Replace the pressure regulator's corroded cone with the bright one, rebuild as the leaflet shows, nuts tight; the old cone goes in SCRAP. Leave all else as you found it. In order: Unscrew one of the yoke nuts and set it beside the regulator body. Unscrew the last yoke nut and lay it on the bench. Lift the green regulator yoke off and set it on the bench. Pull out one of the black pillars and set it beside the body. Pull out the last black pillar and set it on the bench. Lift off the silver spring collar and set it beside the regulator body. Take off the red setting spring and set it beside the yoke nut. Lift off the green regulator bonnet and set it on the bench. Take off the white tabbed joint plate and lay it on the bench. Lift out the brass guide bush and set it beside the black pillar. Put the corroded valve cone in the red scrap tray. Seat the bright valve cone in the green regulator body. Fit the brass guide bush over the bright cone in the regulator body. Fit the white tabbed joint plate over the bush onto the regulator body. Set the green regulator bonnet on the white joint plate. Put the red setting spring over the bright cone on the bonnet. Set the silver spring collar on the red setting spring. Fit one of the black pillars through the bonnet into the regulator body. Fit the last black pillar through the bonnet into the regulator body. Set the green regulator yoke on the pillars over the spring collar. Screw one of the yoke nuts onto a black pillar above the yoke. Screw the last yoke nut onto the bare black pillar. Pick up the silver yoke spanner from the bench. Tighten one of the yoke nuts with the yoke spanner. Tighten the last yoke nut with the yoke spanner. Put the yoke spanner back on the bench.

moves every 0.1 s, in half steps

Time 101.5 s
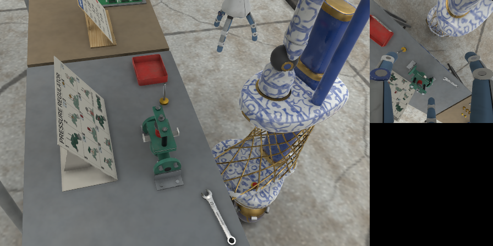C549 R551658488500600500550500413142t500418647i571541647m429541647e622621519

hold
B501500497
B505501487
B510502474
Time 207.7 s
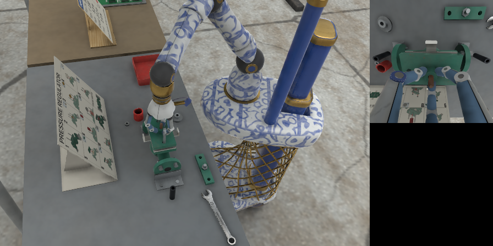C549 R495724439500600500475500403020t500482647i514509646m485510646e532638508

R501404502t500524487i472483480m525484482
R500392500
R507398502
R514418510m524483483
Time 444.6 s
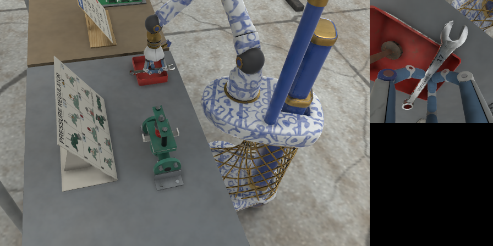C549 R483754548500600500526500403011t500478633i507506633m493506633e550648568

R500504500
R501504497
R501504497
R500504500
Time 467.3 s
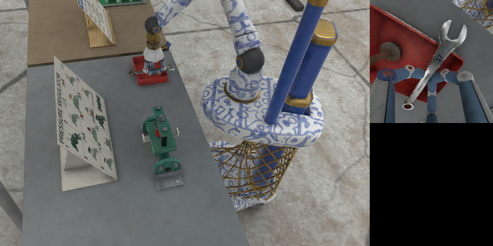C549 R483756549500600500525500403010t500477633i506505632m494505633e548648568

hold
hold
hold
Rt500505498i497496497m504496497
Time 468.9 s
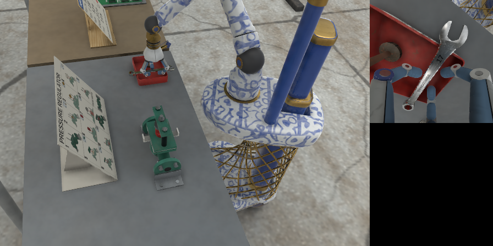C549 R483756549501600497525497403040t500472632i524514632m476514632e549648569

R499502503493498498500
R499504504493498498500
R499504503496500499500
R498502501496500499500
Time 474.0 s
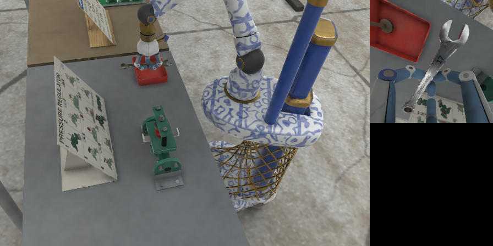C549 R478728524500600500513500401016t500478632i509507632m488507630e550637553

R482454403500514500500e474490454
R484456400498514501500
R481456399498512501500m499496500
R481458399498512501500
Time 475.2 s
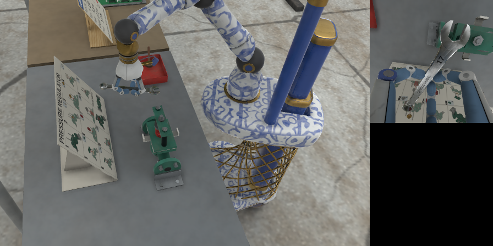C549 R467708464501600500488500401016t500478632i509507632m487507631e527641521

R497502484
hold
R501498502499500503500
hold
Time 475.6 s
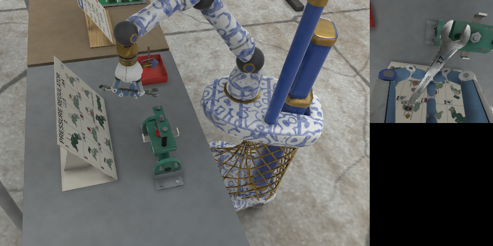C549 R467708463500600500487500401016t500478632i509507632m487507631e526642519

hold
hold
R499500490
R497500478500498500500
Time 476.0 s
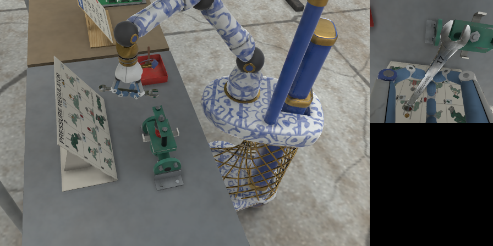C549 R467708462500600500487500401016t500478632i509507632m487507631e526642519

R495502466
R492506458501496502500
R492510458501494504500
R494514464
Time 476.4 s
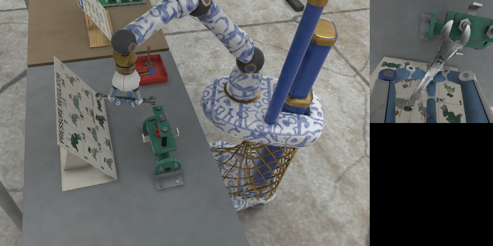C549 R465710453499600501491500400016t500478632i509507632m487507631e523645513

R496518474501496502500
R497520480
R500520487
R500516494498500501500
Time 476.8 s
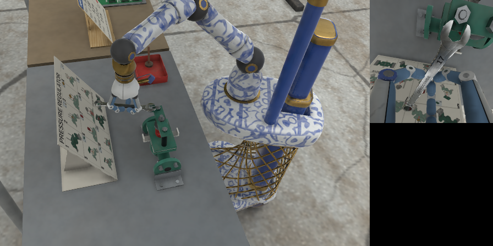C549 R465715449498600501492501400016t500478632i509507632m487507631e521647510

R499508498
hold
R501500502
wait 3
R503498501
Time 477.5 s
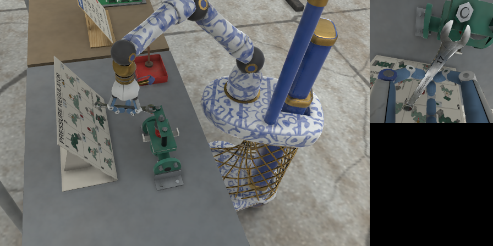C549 R465715449498600500492500400016t500478632i509507632m487507631e521647510

R507500502
R509500501
R511498503
R511498503
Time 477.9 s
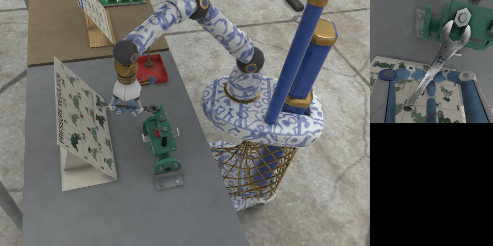C549 R466716450498600500492500400016t500478632i509507632m487507631e522646511

R511498503
R511498501
R511498503e501498508
R511500503
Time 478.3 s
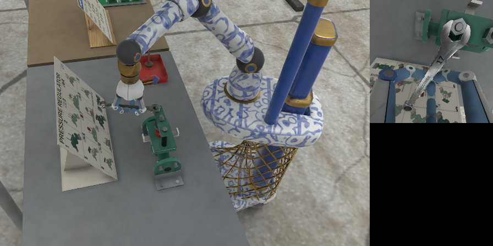C549 R469715450498600500492500400016t500478632i509507632m487507631e523645512

R509500503
R509498501
hold
hold
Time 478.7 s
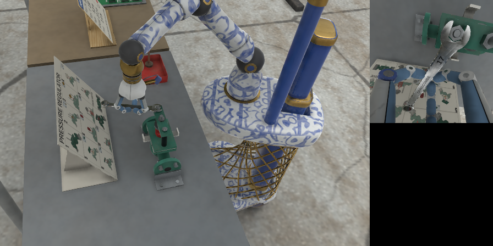C549 R470716451498600500492500400016t500478632i508507632m487507631e523644513

hold
Rt500509495m501495498
R500498506500506500500i498492497m502495498
R501498510500510500500t500509494
R502498512500512500500
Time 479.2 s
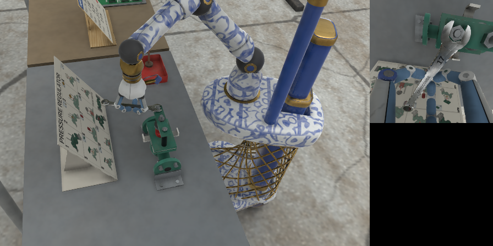C549 R470715451498600500488500401015t500478632i508507632m487507631e524644514

R500500513502514499500
R501500515502514499500
R503498516500514500500
R503498516500516500500
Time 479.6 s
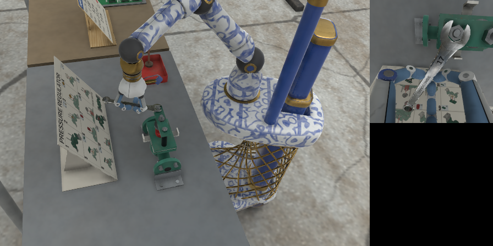C549 R470716453498600500479500402015t500479632i508507632m488507631e525643514

R503498516500516500500
R503500516500516500500
R503500516500514500500
R504498518500514500500
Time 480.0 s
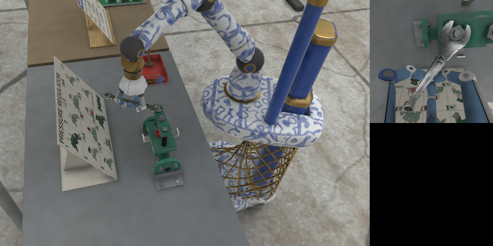C549 R470716456498600500468500405015t500479632i508507632m488508631e527641515

R504498518502514499500
R506498517502516499500
R505500515500514500500
R506500517500514500500
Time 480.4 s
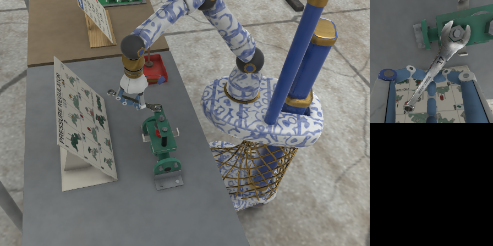C549 R471716458498600501458500409015t500479632i508507632m488508631e528640516

R506498519500514500500
R508498516500514500500
R508500516500514500500t500509494i498491496
R508500516502514499500
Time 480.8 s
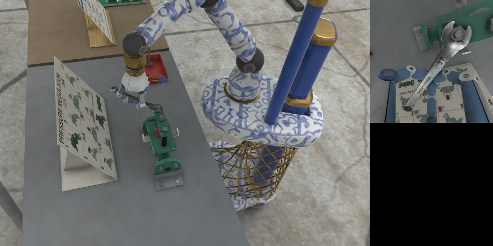C549 R472716460498600501449500414015t500479631i508508632m488508631e530638517

R508498516502514499500
R510498518500514500500
R510500518500514500500
R510500518500514500500
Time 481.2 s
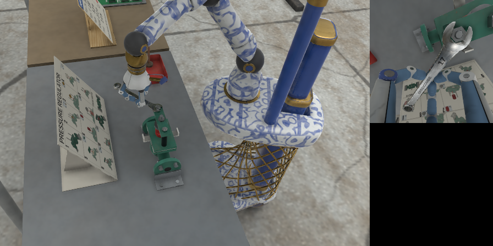C549 R473716463498600501441500419015t500480631i508509632m488509631e532637518

R509500516502514499500
R512498517502514499500
R512500517499516498500
R512500517499516498500
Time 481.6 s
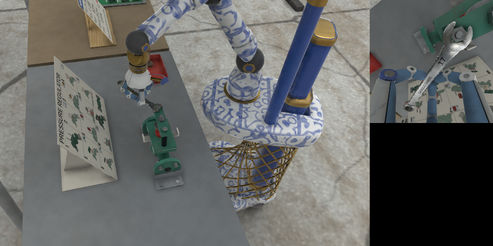C549 R474716464498600501433500426015t500481631i508509632m488509631e534635518

R513500519500514500500t500508495i498489496m501492497
R514498516502514499500
R514500516502514499500
R514500516500514500500
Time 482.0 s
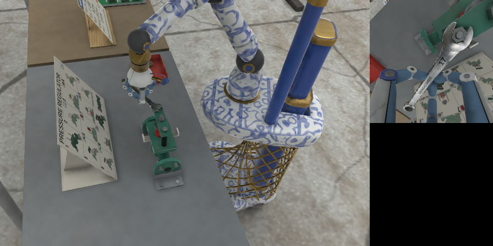C549 R476716466499600502426500433015t500481631i508510632m488510631e537634518

R516498516500514500500t500507496
R513500515500514500500
R516500516502514499500e511494507
R516498516500514500500t500506497
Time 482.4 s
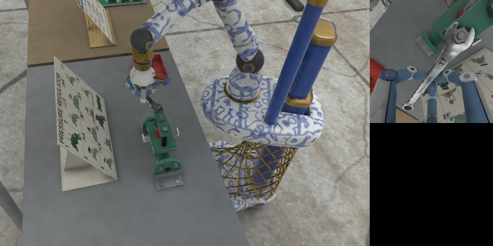C549 R478716468499600502419500441016t500481631i508510632m487509631e539632519

R515500512499514498500
R515500514500514500500
R515500514500514500500t500507496
R516500511502514499500
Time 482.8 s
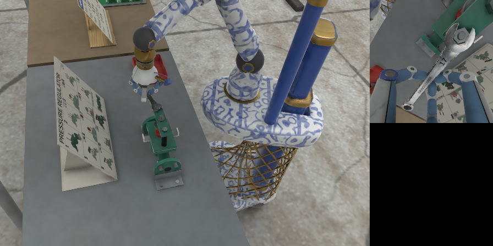C549 R480716470499600501413500450016t500481631i508510632m487509631e542631519

R517500513502514499500
R517500513500514500500
R519500513500514500500
R518500511500514500500
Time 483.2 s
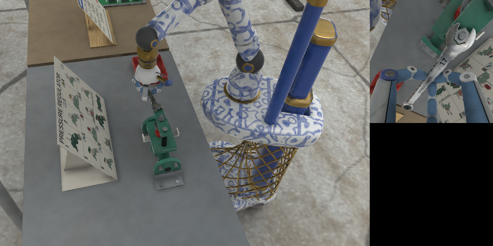C549 R482716471499600502409500459016t500481631i508510632m487509631e544630519

R518500511499514498500
R518500511499514498500
R520500510502514499500
R520500510502514499500
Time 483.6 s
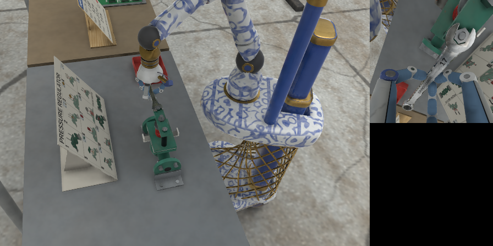C549 R484716472499600502405500469016t500481631i508510632m488509631e547628518

R520500510500514500500
R522500510500514500500
R522500510502514499500
R521500508502512499500t500504498i494490494m505494496
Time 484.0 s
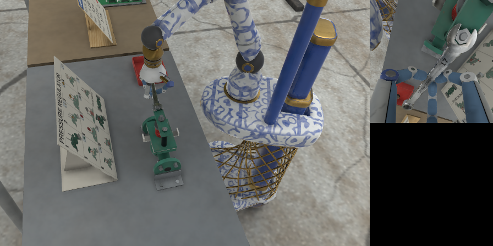C549 R486716473500600502402500479016t500482631i508511632m488510631e549627518

R519500506500512500500
R521500508500514500500
R525500506500514500500m504492496
R525500504499514498500i495488494
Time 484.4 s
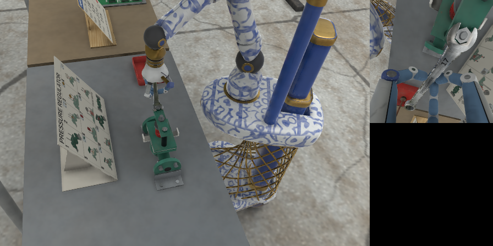C549 R488716473499600502401500489016t500483631i507513632m490513631e552626517

R525500504499514498500i495488494
R525500504502514499500
R527500504502514499500
R526500502500514500500
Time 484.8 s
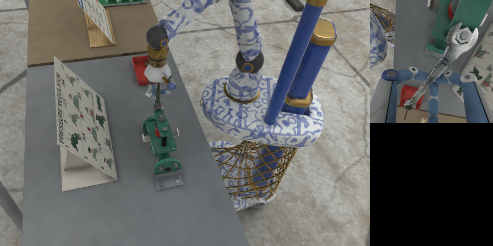C549 R491716473500600502400500499015t500483631i507513632m490512631e554625516

R523498501500514500500m503492496
R525500500500514500500
R527500499500512500500
R527500499500512500500
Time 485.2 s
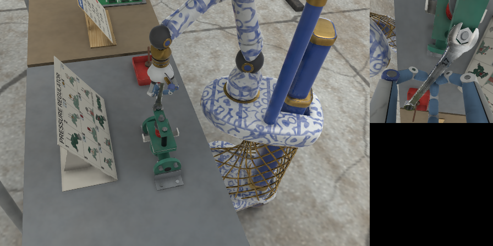C549 R493716473500600502400500509015t500484630i506513632m490513630e557624516

R525500498502514499500
R527500498502514499500
R528500497500514500500
R526500496500514500500
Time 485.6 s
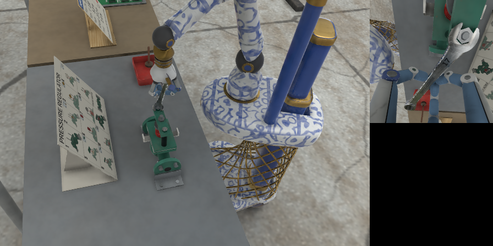C549 R495716473500600502402500519016t500484630i506514632m490514630e559624515

R528500495500514500500
R530500494500514500500
R504496499500498500500
hold
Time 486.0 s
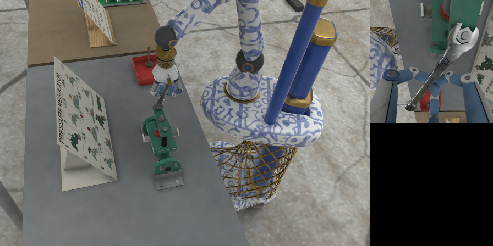C549 R497715473501600502403500525015t500484630i506513632m490513630e560624515

R500498500t500504498i494487494m505491496
Rt500507497i495490495m505494497
hold
hold
R502500499
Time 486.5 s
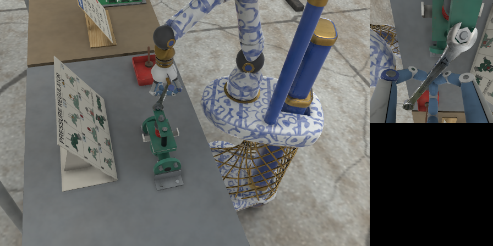C549 R496715473501600501403500524014t500482631i505511632m491511631e559624515

R500500500501498502500
R498500501t500505497i496491495m503494497
R498500501500498500500
R498500501500498500500i497491496
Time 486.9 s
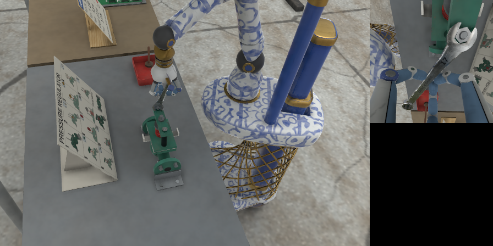C549 R496716473501600502403500523013t500481631i505510632m491510631e559624515

Rm503495498
hold
hold
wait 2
R496500501500496500500
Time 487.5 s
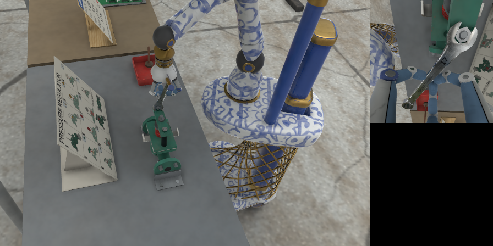C549 R495716473500600502402500522013t500481631i506510632m491510631e559624515

R494500502500494500500
R495498504500496500500
R500498506500498500500
R501498510
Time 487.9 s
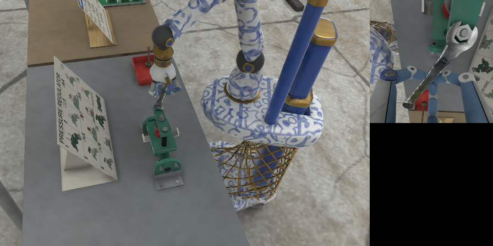C549 R495716474500600502402500519013t500481632i506510632m491509631e558624515

R500500513i498492497m502496498
R499500511
R499498511
R499498511
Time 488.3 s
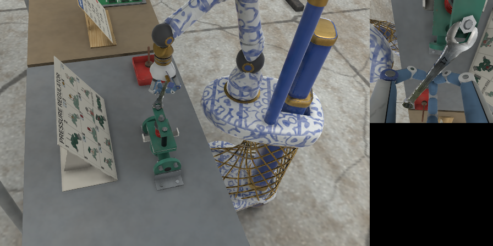C549 R495716476500600502402500519013t500481632i506510633m491509631e560624515

R499498511
R501498510
R501500510
R501500510
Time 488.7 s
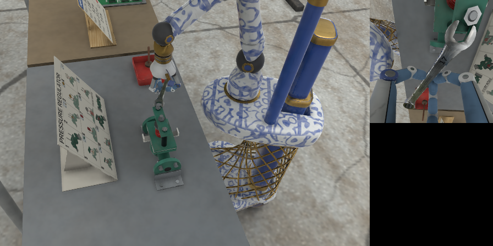C549 R495716479500600502402500519013t500481632i506510633m491509631e561623516

R499500511
hold
hold
R500498500
hold
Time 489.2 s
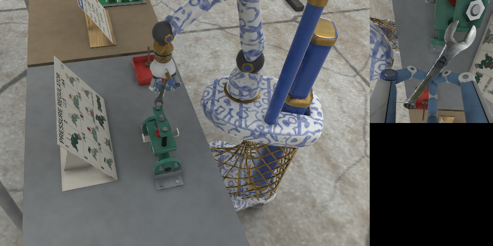C549 R495716480500600502402500519013t500481632i506510633m491509631e561623516

hold
R500492500
R501486502
R501476504498500501500
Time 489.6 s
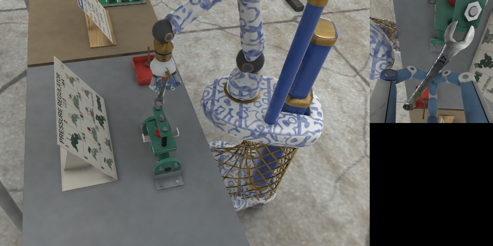C549 R495714480500600501402500519013t500481632i506510633m491509631e562623515

R499470504t500508496
R499474503
R501482502
R500490500
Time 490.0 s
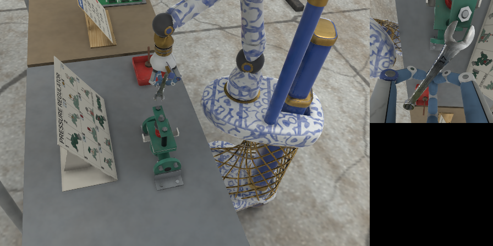C549 R495709480500600501402500519013t500481632i506510633m491509631e565622515

hold
hold
R500488500
R502476499
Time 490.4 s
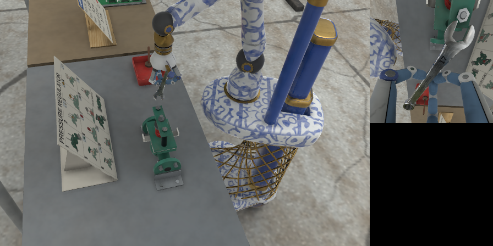C549 R495707480500600501402500519013t500481632i506510633m491509631e565622515

R501472497498494501500
R502478493500486500500
R503484482500470500500
R504488469500454500500
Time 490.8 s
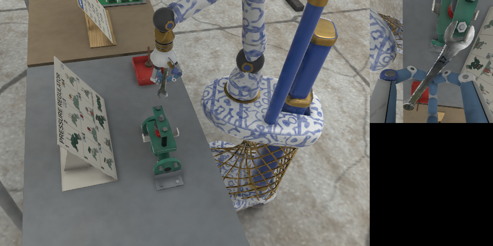C549 R495703478499600500400499503013t500481632i506510633m491509631e567622514

R506490460500440500500
R508494453500432500500t500508495i498493497m501497498
R509496451500430500500
R509496451500430500500
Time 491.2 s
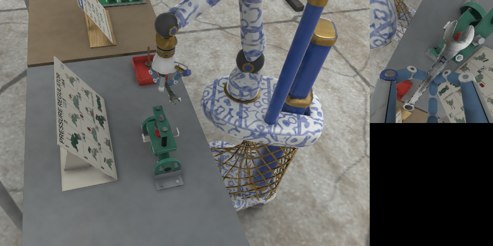C549 R497702468499600500411499455014t500481632i506510633m491510631e563623514

R509498451500430500500
R507500451500430500500e461510504
R506498449499430498500
R507498451499430498500
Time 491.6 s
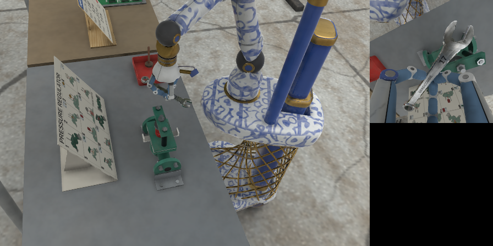C549 R498702457500600500445500416014t500481632i506510633m491510631e556625514

R509500451500430500500
R511500450500430500500
R509500451500430500500
R509500451500430500500
